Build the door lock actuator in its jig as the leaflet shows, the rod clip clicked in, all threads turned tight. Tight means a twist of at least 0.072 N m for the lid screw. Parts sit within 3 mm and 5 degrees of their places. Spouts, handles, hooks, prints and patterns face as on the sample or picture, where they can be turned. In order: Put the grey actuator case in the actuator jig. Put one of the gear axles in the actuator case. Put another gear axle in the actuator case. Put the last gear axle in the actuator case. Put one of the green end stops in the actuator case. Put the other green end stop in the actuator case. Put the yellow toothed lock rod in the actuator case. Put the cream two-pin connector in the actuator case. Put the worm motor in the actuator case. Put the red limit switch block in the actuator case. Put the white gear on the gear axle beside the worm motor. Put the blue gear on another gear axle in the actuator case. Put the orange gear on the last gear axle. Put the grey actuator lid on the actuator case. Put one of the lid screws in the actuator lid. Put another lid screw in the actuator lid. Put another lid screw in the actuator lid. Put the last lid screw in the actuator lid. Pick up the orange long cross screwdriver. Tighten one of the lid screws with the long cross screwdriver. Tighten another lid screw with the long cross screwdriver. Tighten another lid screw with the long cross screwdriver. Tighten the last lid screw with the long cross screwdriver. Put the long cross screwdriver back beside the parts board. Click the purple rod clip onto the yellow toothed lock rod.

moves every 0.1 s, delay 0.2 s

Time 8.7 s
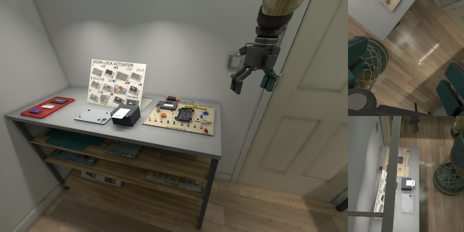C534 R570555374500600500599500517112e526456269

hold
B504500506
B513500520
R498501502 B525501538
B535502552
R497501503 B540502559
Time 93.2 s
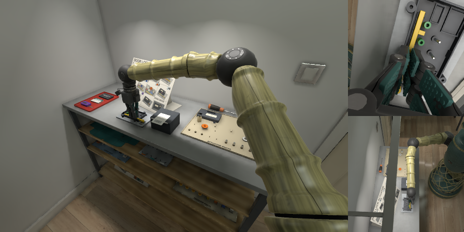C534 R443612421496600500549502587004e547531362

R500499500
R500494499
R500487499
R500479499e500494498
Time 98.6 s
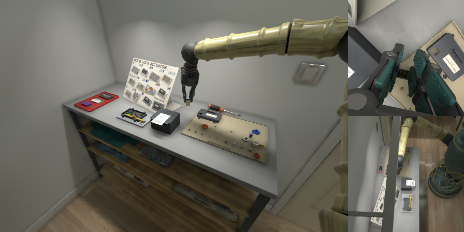C534 R515586424500599516600500502019e608508335

R437500509501517501500e437494516
R437500509501518501500e435497514
R436500509501517500500e434501513
R437502509501515500500e435505511
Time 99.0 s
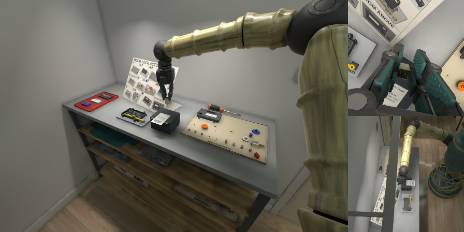C534 R487585428504599516597500475019e581504343

R442512508500513501500e440511511
R449523508501511501500e448517511
R468535506501508501500e466519511
R486540503e484517510
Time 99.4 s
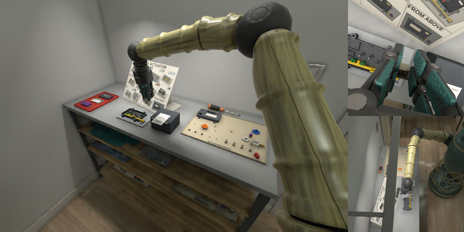C534 R461589432507599514589500455019e552507349

R497533501e496513508
R500523500e500509505
R500512499500500500500e500505503
R501505499
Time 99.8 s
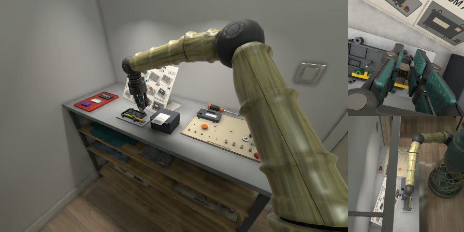C534 R454604433508599515587501450019e542514353

R501501500
hold
hold
hold
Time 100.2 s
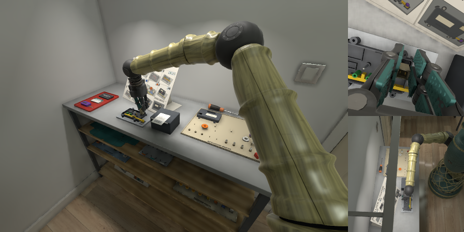C534 R455606433508599515587501450019e542515354

hold
hold
R501500500
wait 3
R499502499500500499500
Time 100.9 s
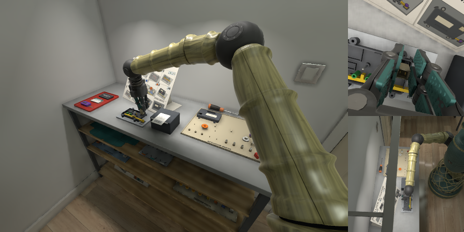C534 R455606433508599515587501450019e542515354

R499504500499500498500
R499505500
R500506500
R500505500
R500504500
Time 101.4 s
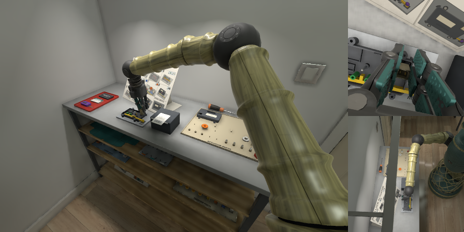C534 R455608433509599514587499450019e541516354

hold
R500503499
hold
hold
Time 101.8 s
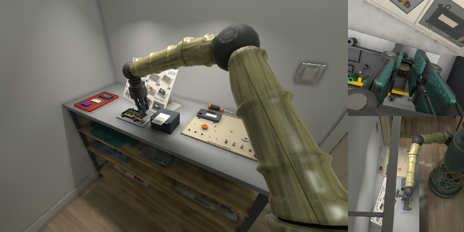C534 R455609433509599514587499450019e541517354

R500505499501500499500
R501508500
R501507500
hold
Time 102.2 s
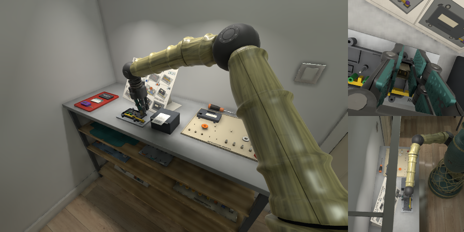C534 R455609433509598515587499450019e540516354

hold
R500504500
R499501500499500500510
R499500499499500500505
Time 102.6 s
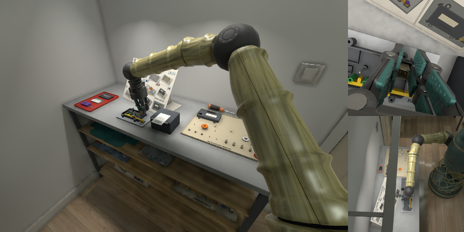C534 R455609433509598515587500450019e541516355

hold
hold
R500498500
R500495501
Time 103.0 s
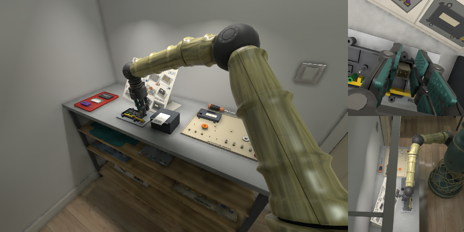C534 R455609433509599514587499450024e541516354

R500490500
R500482499e503495497
R502476498e505492496
R512468495500499500500e515484492
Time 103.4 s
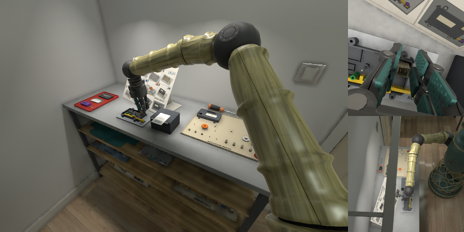C534 R455606433509599514587499450024e541515354

R525464489500497500500e528477488
R541474481499492500500e548478487
R553490476498487500500e562483487
R559499474498483501500e570488486
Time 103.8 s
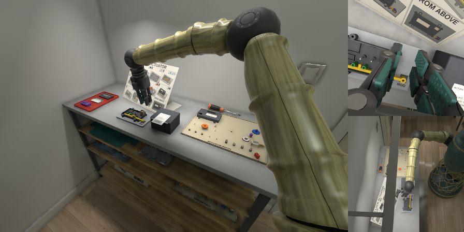C534 R462593430509599515588499453024e548509350

R559501473498480501500e573495485
R559500472498478501500e574502484
R559501473498476501511e574507482
R560501473498474500500e573512479
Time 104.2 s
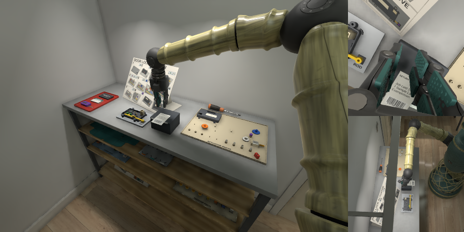C534 R487592418503599515598500478024e577503344

R559501473498473500500e572517476
R559501472499472501500e572522473
R559501473499472501500e571526470
R560501472500472501500e569530466
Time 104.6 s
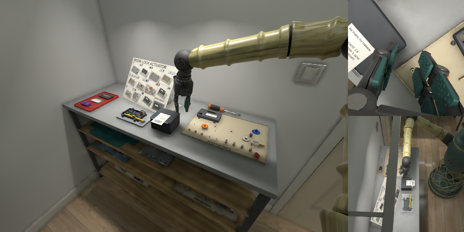C534 R512592406496599514599502517035e609508334

R559501473501472501500e566534463
R559500473501473501500e562539461
R559500473501474501500e558542458
R558501473502475501500e553545456
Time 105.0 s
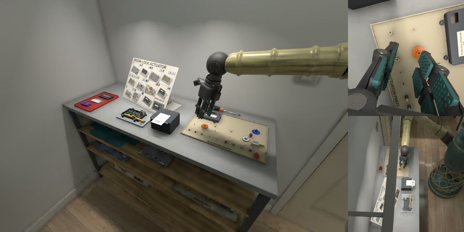C534 R538592394488598513583503556035e639521319

R559501472502477501500e549549454
R560501473502479501500e544553453
R559502473502481501500
R556507474502486500500
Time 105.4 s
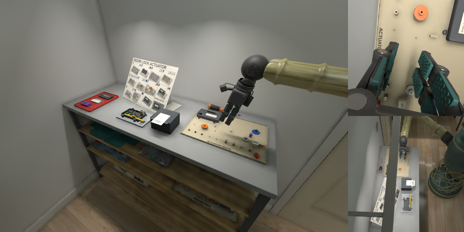C534 R564592383481598511558502581035e662540300

R551514477501491500500
R535526484500495499500
R518533492499498499500
R506529498
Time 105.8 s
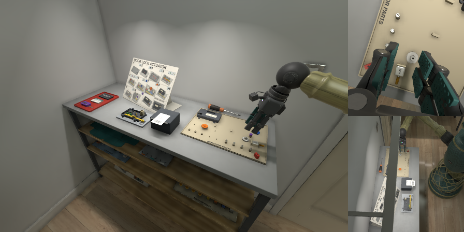C534 R586596372477597511542500591035e676565280

R500517499
R498507498
hold
hold
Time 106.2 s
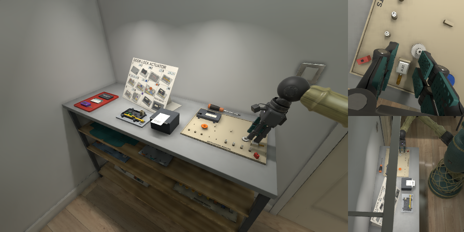C534 R589607371478597510541500591035e678574275

hold
hold
hold
R498499500
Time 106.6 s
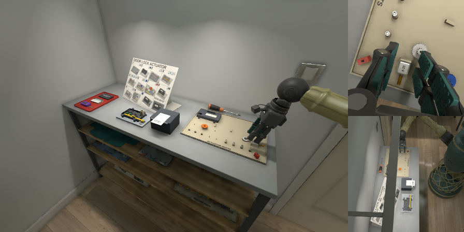C534 R589607371478597510541500591035e678574275

hold
R499500501
hold
hold
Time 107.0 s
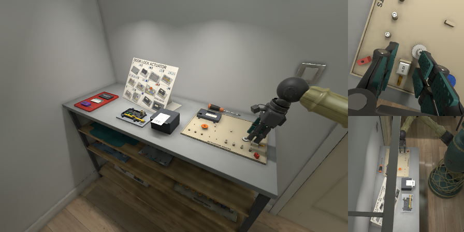C534 R589607371478597510541500591035e679574276

hold
R500507500
R500514500
R500516500500501500500
R500512500
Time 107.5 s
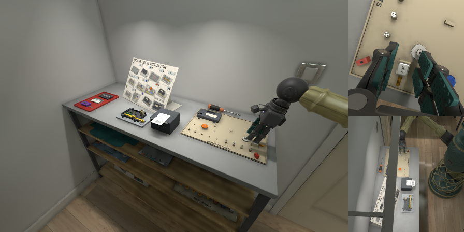C534 R589608371478597510541500591035e679574276

R499506500
R499502500500500500465
hold
hold
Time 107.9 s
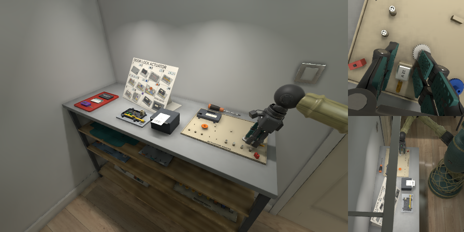C534 R589613371478597510542500591035e679575275

hold
R499498500
R499495500
R500491500
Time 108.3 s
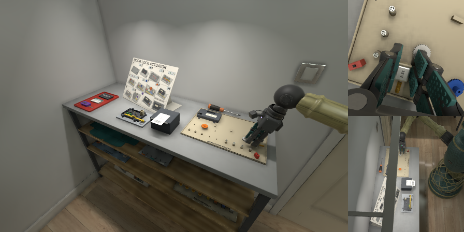C534 R589613371478597510542500591022e679575275

R500484499
R498477500
R492464503
R483455507
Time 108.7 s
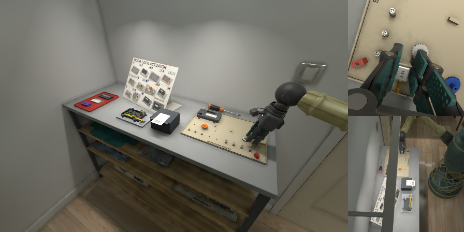C534 R589610371478597510542500591022e679575275

R464465515
R446481523e476445541
R437494527501501500500
R436499528
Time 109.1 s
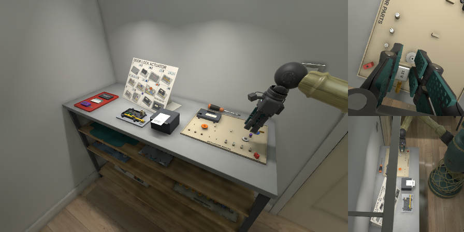C534 R581594375478597510542500591022e674560283

R437500528501501501500
R436500528e455461547
R435500528501501501500e452468547
R436500528501502501500e450472545
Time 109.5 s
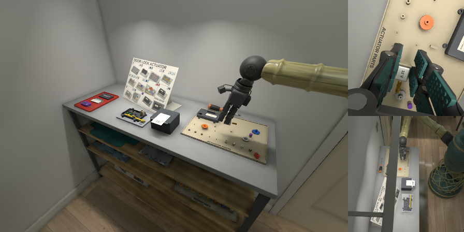C534 R555593387479597510543500590022e659537304

R437500528e448475542
R436501528501501501500e444479541
R436501528e443484538
R436500528501502501500e442488537
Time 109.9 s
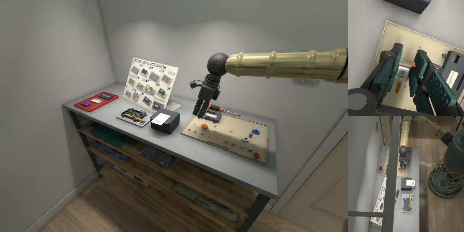C534 R527593399479597510545500589022e637524324

R436500528e441492535
R436500529e439494532
R437501529501501500500e438498529
R436500528501502500500e437502527
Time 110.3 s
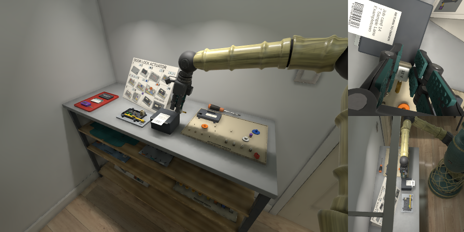C534 R500593411479597511547501588022e612518340

R436500528501502501500
R437500529
R437500529501501501500e435511519
R436501529e433516517
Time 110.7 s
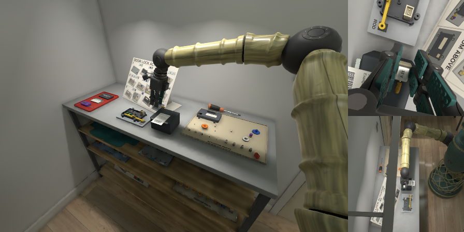C534 R472592423479597511548501587022e584518352

R436502529501501500500e430518513
R439504527e431521510
R451517522e444525508
R467530516e462526507
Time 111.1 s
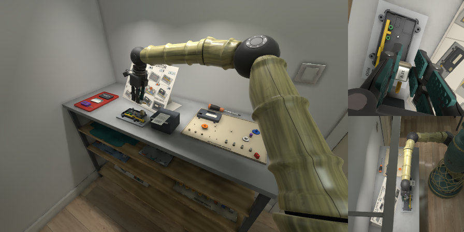C534 R445593436479597511549501587022e554524359

R484532510
R495525504
R500514501
hold
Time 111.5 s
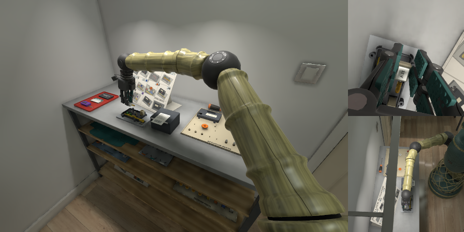C534 R429603443479597511549501587022e536534362

R501501501
hold
hold
R500500499
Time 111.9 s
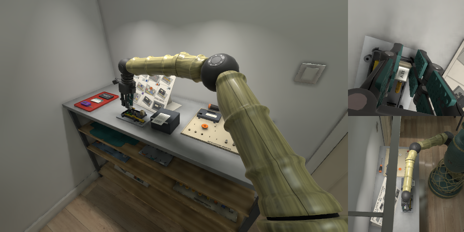C534 R429606443479597512550500587022e536535363

hold
R500502500
R500505500
R500507500500501500500
R500507500
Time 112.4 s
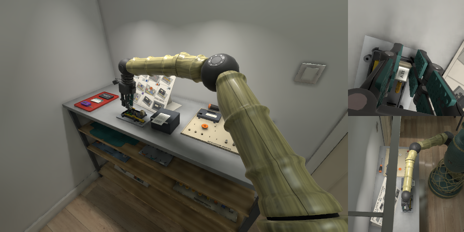C534 R429607443479597512550500587022e536536363

R500507499
R500506499
R500505500
R500504500
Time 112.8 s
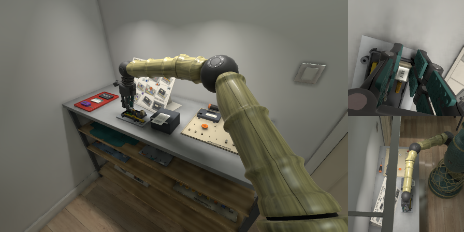C534 R429610443479597512550500586022e536537363

hold
hold
R500501500
R500500500500500501510
R500500500500500501505
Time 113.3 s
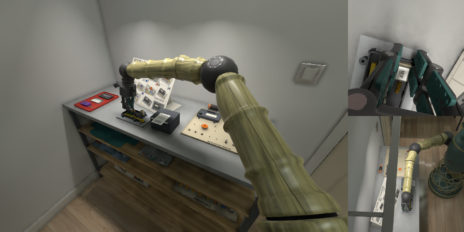C534 R429611443479597512550500586022e536537363

R500500500500500500500
hold
R499499500
R499496500
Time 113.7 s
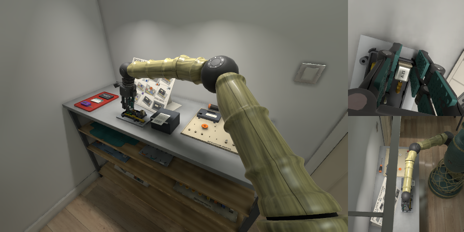C534 R429611443478597512550501586027e536537363

R499492500
R500491499
R500493499500500500473
R500498500e502503501
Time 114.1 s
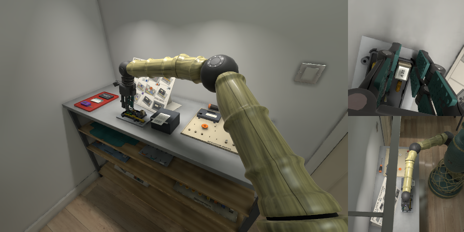C534 R429609443478597512550501586027e536536363

R500503500
R500508500500499501500
R499510499
R499512499501500501500
